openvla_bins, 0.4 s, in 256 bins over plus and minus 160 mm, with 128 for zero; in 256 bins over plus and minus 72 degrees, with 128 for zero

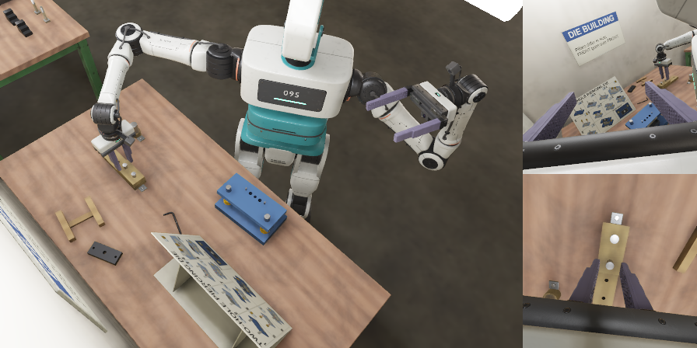R -481 -40 1423, -7 53 85, -69 59 -42, 38. L 320 -139 1057, -93 34 -12, -33 -67 66, 128. Base. Camera 1283, 7 -54 -84

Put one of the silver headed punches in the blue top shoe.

128 131 132 128 128 128 0 128 128 128 128 128 128 255 128 128 128
